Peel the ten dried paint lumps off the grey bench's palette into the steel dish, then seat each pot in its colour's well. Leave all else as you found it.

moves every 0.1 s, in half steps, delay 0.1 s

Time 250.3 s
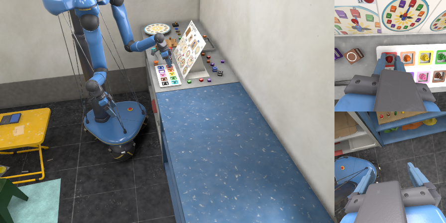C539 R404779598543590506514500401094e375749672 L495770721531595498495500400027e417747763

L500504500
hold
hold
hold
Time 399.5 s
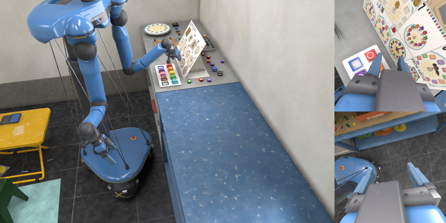C539 R418779499543590505512500401094e389749577 L509751707531579554587500451046e424748679

B526442498
B525445498
B524448498
B521453498
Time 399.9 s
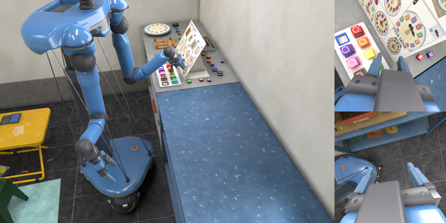C539 R421779471543590505511500401094e393749548 L514751678531579554587500450046e428748650

B519458498
B517463499
B515468499
B512473499
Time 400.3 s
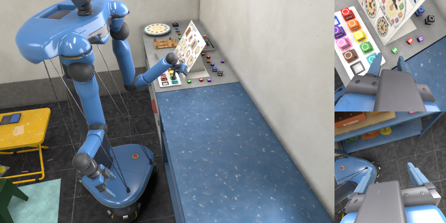C539 R424780451543590505510500401094e396749527 L517751657531579553587500450046e432748629

B509479499
B506485500
B503492500
hold
